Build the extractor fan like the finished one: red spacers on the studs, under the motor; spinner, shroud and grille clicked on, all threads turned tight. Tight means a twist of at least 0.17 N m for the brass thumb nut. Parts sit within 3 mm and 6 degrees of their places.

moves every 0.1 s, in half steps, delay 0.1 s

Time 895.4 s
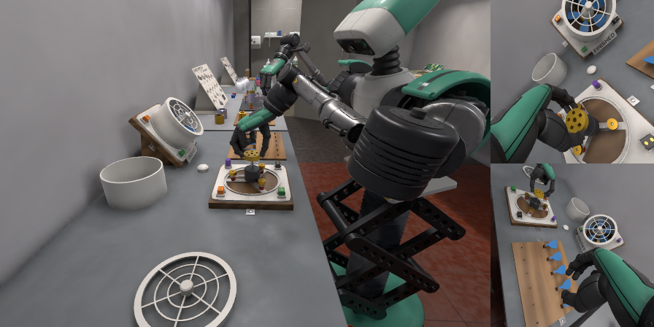C526 R524545509500600500423500436026t515526624i524567625m506567625r490541566l478539560e599551552 L500566409499600501599501485040t515482624i524426625m507426625r490458557l478459552e544530322

Lt501489499i499505500m500505499
Lt501484497i499507499m499507498r499500500l501500500
Lt501483497i499508499m499508498r499499498l500499498
Lt501487498i499507499m500507499
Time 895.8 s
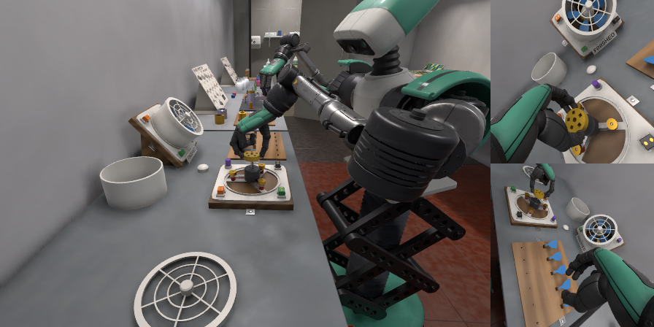C526 R524545509500600500423500436026t515526624i524567625m506567625r490541566l478539560e599551552 L500566409500600501599500485039t515480624i524426626m506426625r490458559l479459554e544530322

L503500499t501490498i499505499m500505499r500499498l500499498
Lt500492499i499504499m500504499r500499498
Lt500494499i500503499m500503499r500500499
L500500500t500495499r500501501l501501501
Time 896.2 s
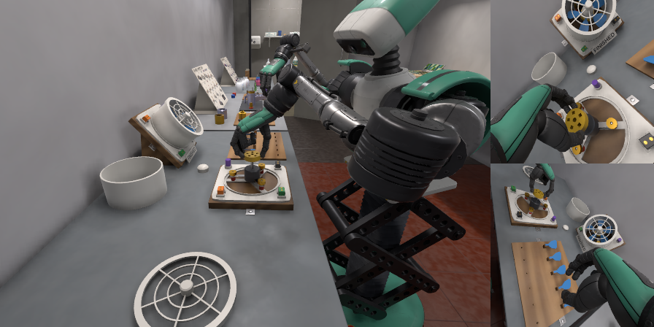C526 R524545509500600500423500436026t515526624i524567625m506567625r490541566l478539560e599551552 L500566409500600501599500485040t515481624i523426625m506426626r490457557l478458552e544530322

Lt500494499r500501502l501501502
L499500502500502500500t500490499i499505500m500504499
L499500502499502502500t501486498i499506499m500506498r500499500l500499500
L499502502498502504500r500499498l500499499
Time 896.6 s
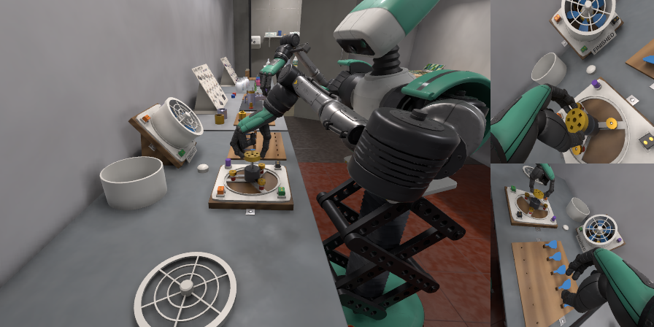C526 R524545509500600500423500436026t515526624i524567625m506567625r490541566l478539560e599551552 L500566409500600501599500484040t515481624i524426626m506426625r490458559l479459553e544530322

L500502500497502501500t501489498l500499498
Lt501491498i500505499m500504499
Lt500491499i500504500
Lt500491499
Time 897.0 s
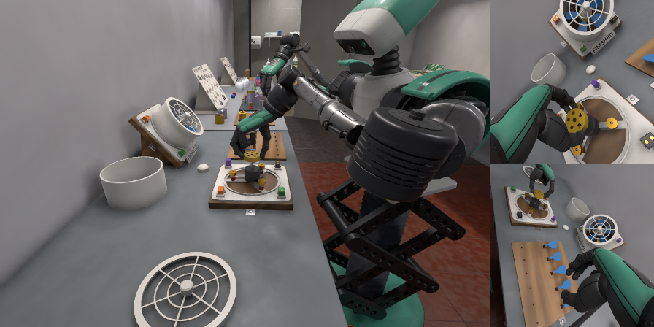C526 R523545509500600500423500436026t515526624i524567625m506567625r490541566l478539560e599551552 L500567409499600500599501483040t515481624i524427625m506427625r490457557l478458551e544530322

L500500500t500489498i499505499
L500510500503500499500t501490498
L498520499503498499500t501493499i499503499m500503499
L498524499503498499500r500500501l500501501
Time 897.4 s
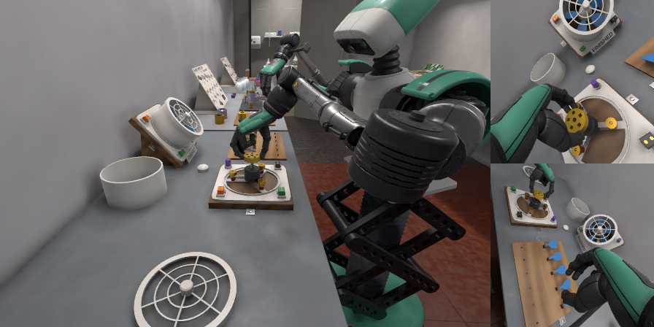C526 R524545509500600500423500436026t515526624i524567625m506567625r490541566l478539560e599551552 L500568409499600500599501483040t515481624i524427625m506426625r490457557l478458551e544530322

L500524500t501490498i500505499m500504499
L500524500t500486498i500506499m500505499r499500500
L500522500t501485497i499507499m500506499r500500499l501499499
L500514500
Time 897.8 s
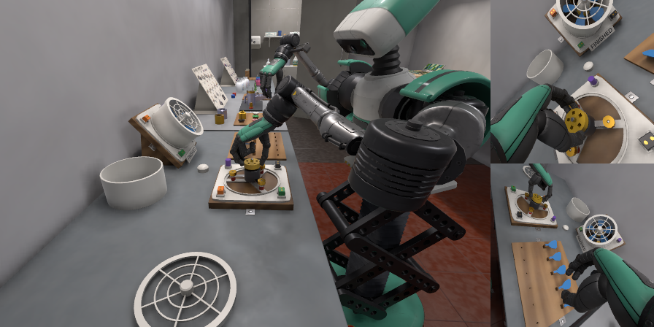C526 R524545509500600500423500436026t515526624i524567625m506567625r490541566l478539560e599551552 L500573409500600501599501484039t515481624i524427625m506427625r490457557l478459552e544533321

Lt501486498i499506499r500499499
Lt501487498
Lt501488498i500505499m500505499
Lt500491499i500504500m500504499
Lt500497500i500501500m500501500
Lt500501500i500499500m500499500
Lt500501500m500499500
Lt500501500i500498500m500498500
Lt500502500i500497500m500497500
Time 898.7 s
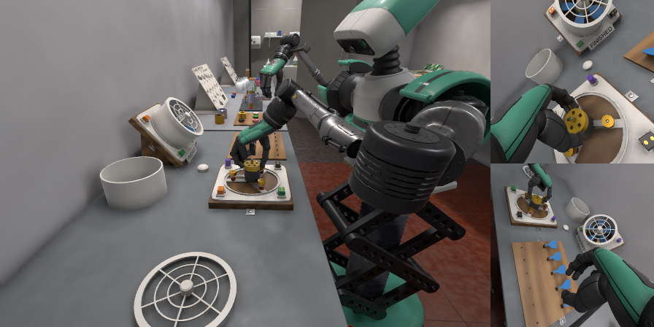C526 R524545509500600500423500436026t515526624i524567625m506567625r490541566l478539560e599551552 L500574409500600501599501484042t515483624i524426625m506425625r490457556l478458551e544534321

Lt500505500i500495500m500495500r500501501l500501501
Lt500504500r500500503l500500503
Lt500502500m500497500r500502506l500501504
Lr500501503l501503504
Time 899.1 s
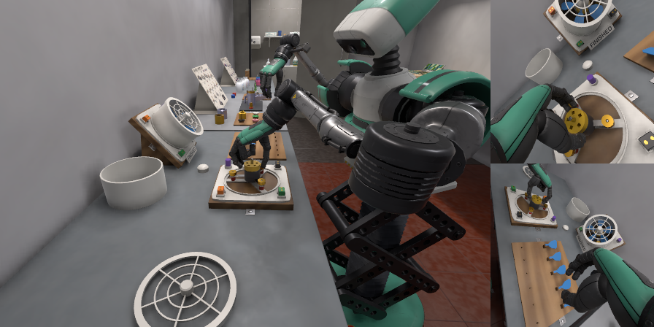C526 R524545509500600500423500436026t515526624i524567625m506567625r490541566l478539560e599551552 L500574409500600501599501484051t515487624i524421625m506421625r490457557l478458552e544534321

Lr500503504l501502505
Lr500502504
Lr500501504
Ll500500502
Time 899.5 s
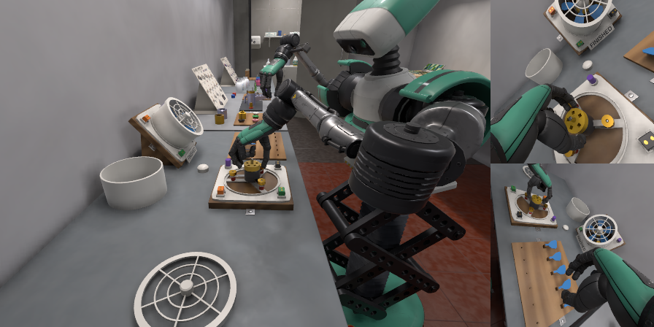C526 R524545509500600500423500436026t515526624i524567625m506567625r490541566l478539560e599551552 L500574409500600501599501484052t515487624i524420625m506420625r490460563l479461558e544534321

hold
hold
L500484500r500500501
L500466500e500480500
L500454500e501470503
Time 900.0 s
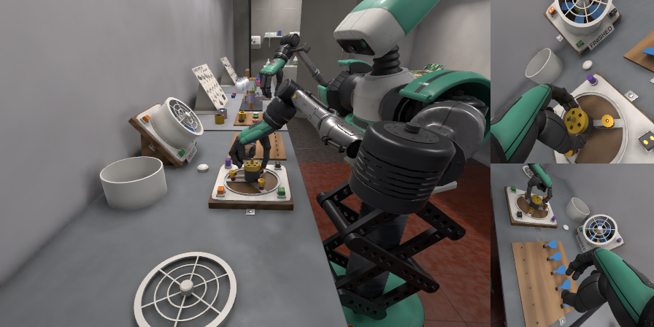C526 R523545509500600500423500436026t515526624i524567625m506567625r490541566l478539560e599551552 L500573409500600501599500484052t515487624i524420625m506420625r490460566l478461560e544534321

L500450500e501472503
L500454500e498480504
L500466500
L498480499
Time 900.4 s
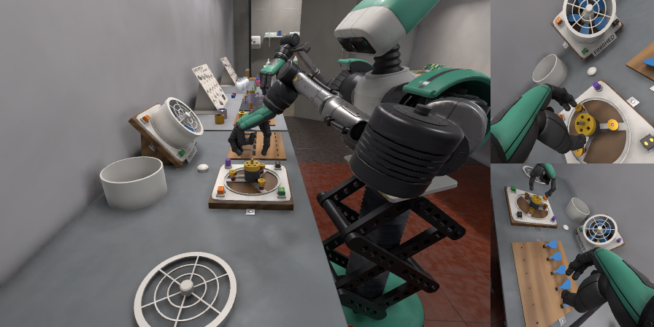C526 R524545509500600500423500436026t515526624i524567625m506567625r490541566l478539560e599550552 L500564409499600501599501484052t515487624i524420625m506420625r490460566l479461560e544528322

hold
hold
L502500501
Li499499500
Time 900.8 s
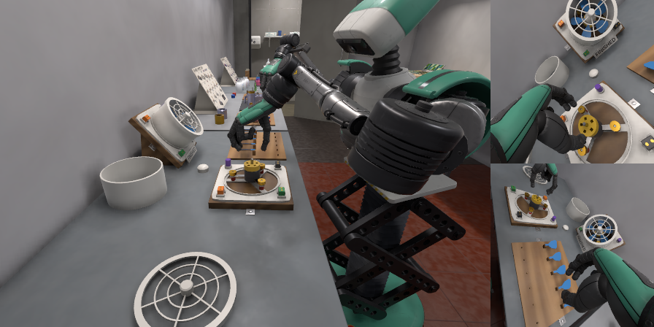C526 R523545509500600500423500436026t515526624i524567625m506567625r490541566l478539560e599551552 L500561409500600501599501484052t515487624i524420625m506420625r490460566l479461560e544527322

Lt500502501i499495501m500505498
Lt500510501i497487501m499518489
Lt500519500i494480500m499531471
Lt500521498i494480498m500530458
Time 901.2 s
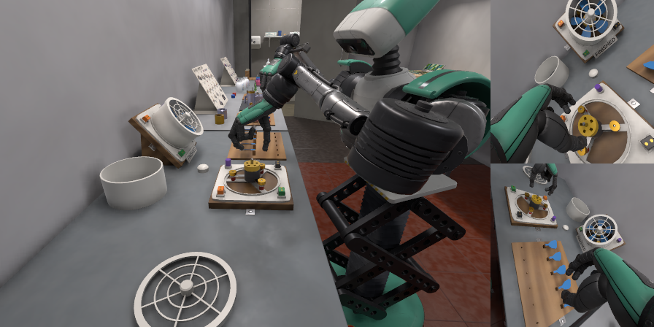C526 R523545509500600500423500436026t515526624i524567625m506567625r490541566l478539560e599551552 L500561409500600501599501484056t515493626i522411627m506433618r490460566l479461560e544527322

Lt500515497i494488497m501515465
Lm501505480
Lm500501491
Lm500501496
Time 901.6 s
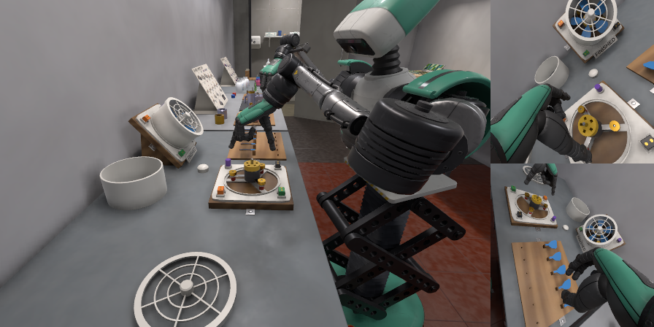C526 R524545509500600500423500436026t515526624i524567625m506567625r490541566l478539560e599551552 L500561409500600501599501484071t515511623i515395624m506456577r490460566l479461560e544527322

hold
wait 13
L501492507500506500500t500495502i500503501
L502484516500512500500t500490502i500504501r500500499
L499490528500520500500t500484503i500510503m500500498r500499498l500500498
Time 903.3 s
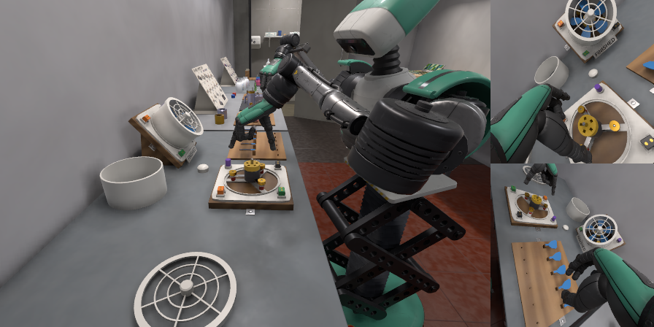C526 R524545509500600500423500436026t515526624i524567625m506567625r490541566l478539560e599551552 L500561410500600501598500482070t515511623i515396624m506456574r490460566l479461560e544527322

L499502534500526500500t500495500i500503500m501500500r500499500l501500500
L501512539500530500500t500499499i500500499m500500501r500500501
L502514542500530500500t500500499i500501499l500500501
L502514542500530500500t500499500i500502499
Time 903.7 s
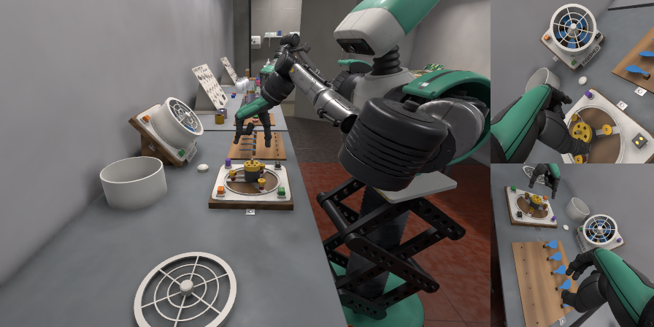C526 R523545509500600500423500436026t515526624i524567625m506567625r490541566l478539560e599551552 L500560416500600501594500466055t515501625i515406627m506456574r490460566l479461560e542528325

L502512542502532501500t500495501i500498500m500500499r500500499l500500499
L500512541502532501500t500498500i500490498m500500499r500500499l501500500
L501512539502530501500t500497499i500495498m500501500r500499500e488504519
L501514539500530500500t500498498i500503498m500500501r500500501
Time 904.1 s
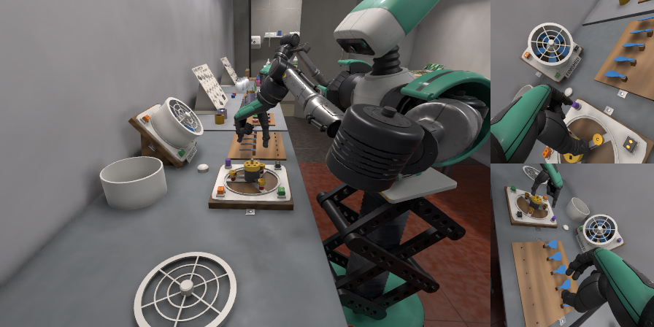C526 R524545509500600500423500436026t515526624i524567625m506567625r490541566l478539560e599551552 L500563425500600501584500445051t515497625i515407627m506456574r490460566l479461559e538531329

L500512541500530500500t500496495
L500514541500530500500t500496493
L500512541502530501500t500495490i500506490
L503512540502530501500t500495491i500511483
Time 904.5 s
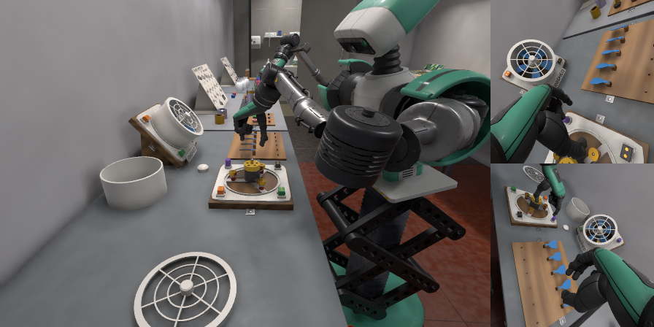C526 R524545509500600500423500436026t515526624i524567625m506567625r490541566l478539560e599551552 L501566434500600500570500429044t515493620i515410626m506456575r490460566l479461560e535532334

L503512540502530501500t500494491i501510484
L500512541500530500500t501493493i500502493
L502512542500530500500i501503497
L500512541500530500500i500504499
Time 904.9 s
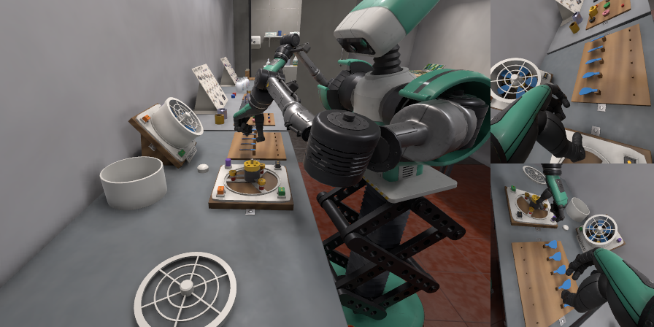C526 R524545509500600500423500436026t515526624i524567625m506567625r490541566l478539560e599551552 L501568442500600500553500415031t516485609i516422609m506456575r490460566l479461560e532535340

L501512539502530501500t500495499
L503512540502532501500t500495500i500505500
L502512542502532501500i501505500
L500512541500530500500i501505500e488506540
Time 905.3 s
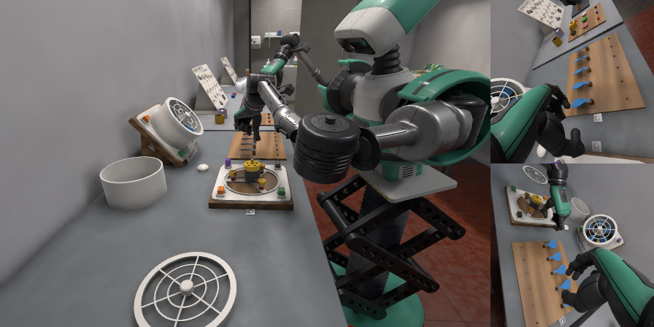C526 R523545509500600500423500436026t515526624i524567625m506567625r490541566l478539560e599551552 L501571451500600500532500405023t516479607i516427608m506456575r490460566l479461560e529538347

L500512541500530500500t501496500i501505500
L500512541499530502500t501492500i500505500
L501514539501530503500t500504500i500505500
L501518535502526501500i500505500
